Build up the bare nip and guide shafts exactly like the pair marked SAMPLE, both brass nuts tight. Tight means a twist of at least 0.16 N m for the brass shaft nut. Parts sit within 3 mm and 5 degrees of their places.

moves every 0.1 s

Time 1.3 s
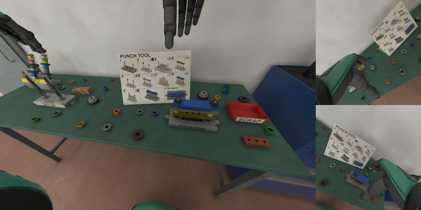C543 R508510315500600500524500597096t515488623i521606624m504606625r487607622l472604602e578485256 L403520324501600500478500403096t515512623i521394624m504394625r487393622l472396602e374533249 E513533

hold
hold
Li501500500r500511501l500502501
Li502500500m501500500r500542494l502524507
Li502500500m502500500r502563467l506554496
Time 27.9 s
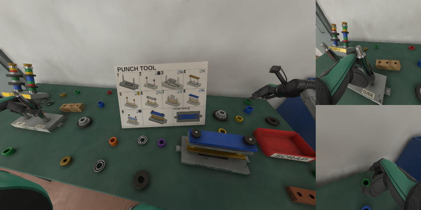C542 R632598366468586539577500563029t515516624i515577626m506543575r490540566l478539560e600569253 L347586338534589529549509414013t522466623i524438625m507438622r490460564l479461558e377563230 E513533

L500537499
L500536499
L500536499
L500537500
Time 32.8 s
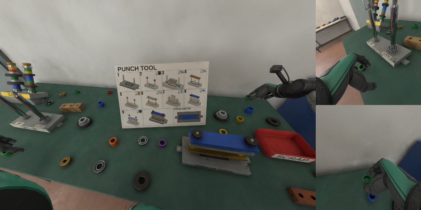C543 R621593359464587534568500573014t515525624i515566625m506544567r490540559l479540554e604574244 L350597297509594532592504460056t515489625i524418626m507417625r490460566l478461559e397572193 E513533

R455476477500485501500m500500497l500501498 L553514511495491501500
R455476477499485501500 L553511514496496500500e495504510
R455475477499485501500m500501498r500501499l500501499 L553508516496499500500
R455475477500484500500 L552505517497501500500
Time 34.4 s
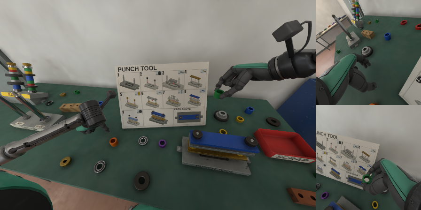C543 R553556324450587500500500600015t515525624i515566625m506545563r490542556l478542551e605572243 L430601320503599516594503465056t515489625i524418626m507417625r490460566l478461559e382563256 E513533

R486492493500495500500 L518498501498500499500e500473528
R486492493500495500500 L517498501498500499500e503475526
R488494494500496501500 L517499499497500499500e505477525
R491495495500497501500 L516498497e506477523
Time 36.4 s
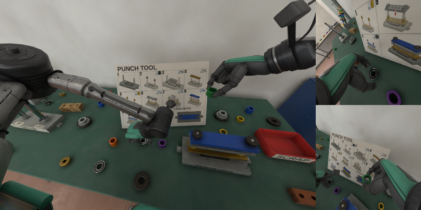C543 R543550319450587494488500599015t515525624i515566625m506545563r490542556l478542551e603570248 L480602306500600500586500449056t515489625i524418626m507417625r490460566l478461559e425523303 E513533

hold
hold
L500501500t500499500m500501500
L499506502t500495500i500505500m500505500
L497511503
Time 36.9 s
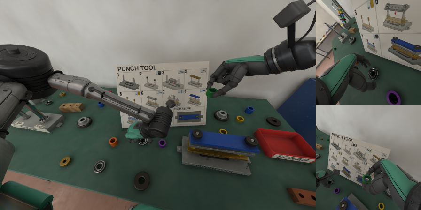C543 R543551319450587494488500599015t515525624i515566625m506545563r490542556l478542551e603570248 L480603307500600500586500449053t515487625i524419626m507419625r490460566l478461559e425524303 E513533

L498512502t500496500i500505500m500505500
L499511501t500496500i500505500m500505500
L500507500t500496500i500505500m500505500
Lt500495500i500506500m500505500
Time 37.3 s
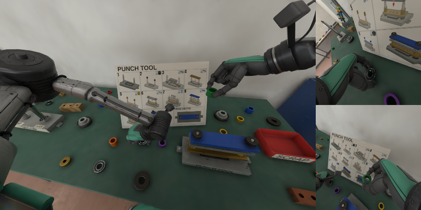C543 R543551319450587494488500599015t515525624i515566625m506545563r490542556l478542551e603570248 L479607308500600500586500449041t515482625i524426626m507426625r490460566l478461559e425526304 E513533

Lt500495500i500506500m500505500
Lt500494500i500506500m500505500
Lt500497499i500502499m500501499
L499501500499500501500t500488498i499504499m499504499r500500499l500500499
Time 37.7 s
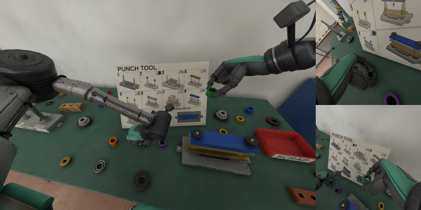C543 R543551319450587494488500599015t515525624i515566625m506545563r490542556l478542551e603571248 L479607308501600500586500449037t515482625i524430626m507429626r490460566l478461559e425526304 E513533

Lt501479495i499508498m499507497r500500497l501500497
Lt502474493i499511497m499510496
Li499512497m500511496r500500497l501499497
L500498500i498513497r500500497
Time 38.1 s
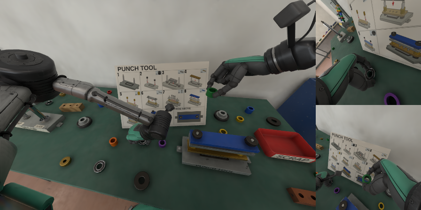C543 R543551319450587494488500599015t515525624i515566625m506545563r490542556l478542551e603570248 L479607308500600500586500449034t515479624i524430625m506430625r490460563l479461556e425526304 E513533

L500486502r500500497l500500498
L499471505501502500500r500500497l500500498
L495461512500509500500e482478490
Re500499500 L492458520500516500500r500499497l500499498e474475485
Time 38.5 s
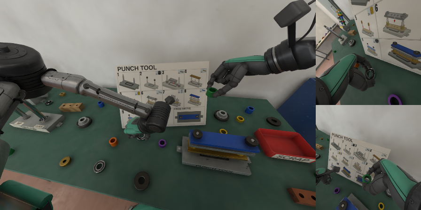C543 R543550319450587494488500599015t515525624i515566625m506545563r490542556l478542551e603570248 L478597310500600500583500445034t515479624i524430626m506430625r490460560l479460554e421521301 E513533

L490457526500519500500e471479481
L490456528500519500500e468481479
L490458527500519500500r500499498l500499498e470487479
L491458527500520500500e473491479
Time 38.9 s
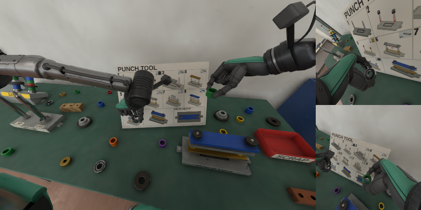C543 R543551319450587494488500599015t515525624i515566625m506545563r490542556l478542551e603571248 L475580322500600499565499424034t515479624i524430626m506430625r490459557l478459552e408514293 E513533

L491457528501520500500e475493479
R500500500 L490458527501520500500r499498499e477496480
L490457527500520500500
L490457527500520500500
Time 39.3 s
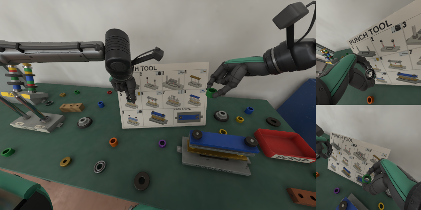C543 R543551319450587494488500599015t515525624i515566625m506545563r490542556l478542551e603570248 L471564332500600500544500410034t515479624i524430626m506430625r490457556l478458551e398512285 E513533

L490458527500519501500
L491458528501519501500
L491458528501520500500
L490458526500520500500e497495494
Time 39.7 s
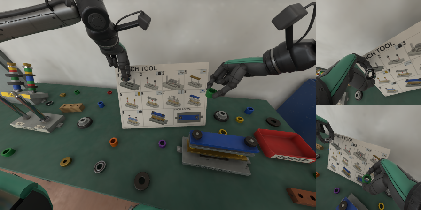C543 R543551319450587494488500599015t515525624i515566625m506545563r490542556l478542551e603571248 L467544345500600500513500401034t515479624i524430626m506430625r490457556l478458551e394512281 E513533

L491464522500516500500e501493497
L494473517500512500500
L497485510501507500500
L499494503501503500500
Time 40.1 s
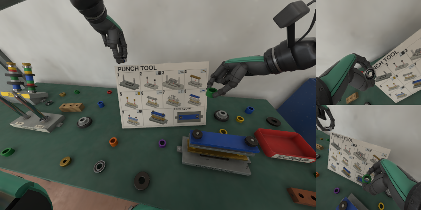C543 R543551319450587494488500599015t515525624i515566625m506545563r490542556l478542551e603570248 L464532353500600499495499400034t515479624i524430626m506430625r490457556l478458551e395509281 E513533

hold
hold
hold
hold
B500501500
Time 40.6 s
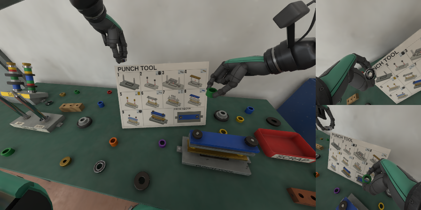C543 R543551319450587494488500599015t515525624i515566625m506545563r490542556l478542551e603570248 L464532353500600500494500400034t515479624i524430626m506430625r490457556l478458551e395509281 E513533

B499504500
B498509500
B497514500
B496519500
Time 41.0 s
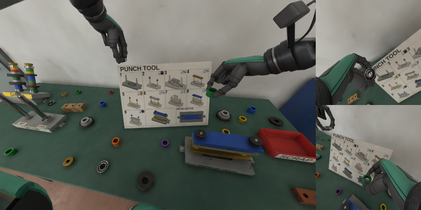C543 R543551319450586494488500599015t515525624i515566625m506545563r490542556l478542551e602570248 L464532353500600500494500400034t515479624i524430626m506430625r490457556l478458551e394509281 E513533

B495524500
B495528500
B494532500
B493536500
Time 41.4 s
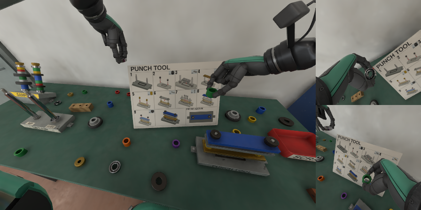C543 R543551319450586494488500599015t515525624i515566625m506545563r490542556l478542551e604570248 L464532353500600500494500400034t515479624i524430626m506430625r490457556l478458551e397509281 E513533

B492540500
B491544501
B490547501
B490550500
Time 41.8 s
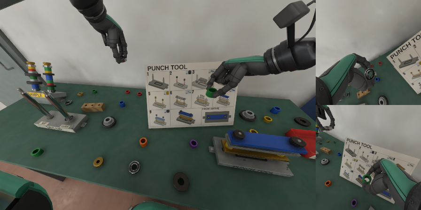C543 R543551319450587494488500599015t515525624i515566625m506545563r490542556l478542551e603570248 L464532353500600500494500400034t515479624i524430626m506430625r490457556l478458551e395509281 E513533

B489553500
B489555500
B489557500
B488559500
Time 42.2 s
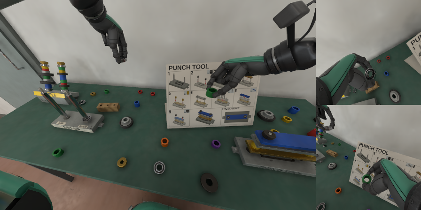C543 R543551319450587494488500599015t515525624i515566625m506545563r490542556l478542551e603570248 L464532353500600500494500400034t515479624i524430626m506430625r490457556l478458551e395509281 E513533

B488560501
B488561501
B488561500
B487561500
